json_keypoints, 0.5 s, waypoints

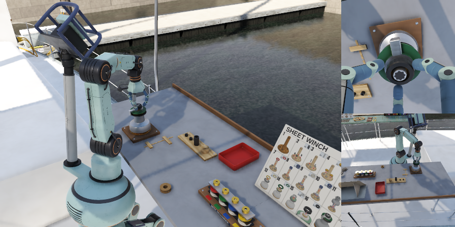R 275 86 181, -1 1 -100, 87 49 0, 53, tips 0 -35 146, 30 18 147, -30 17 146. Base. Camera -743 -1010 941, 67 56 -49, 62 -78 -5
{"arm": {"points": [275.5, 84.6, 301.4, 242.9, 68.5, 181.3, 306.9, 104.2, 181.5], "thumb": [0.0, -34.5, 146.4], "index": [30.2, 17.6, 146.9], "middle": [-29.9, 17.2, 146.4]}, "base": [0.0, 0.0, 0.000]}

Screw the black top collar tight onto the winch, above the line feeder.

{"arm": {"points": [278.3, 84.9, 301.3, 281.7, 50.2, 180.8, 273.0, 122.8, 181.8], "thumb": [0.0, -34.2, 146.3], "index": [29.4, 17.4, 146.6], "middle": [-30.3, 16.8, 146.4]}, "base": [0.1, 0.2, 0.000]}
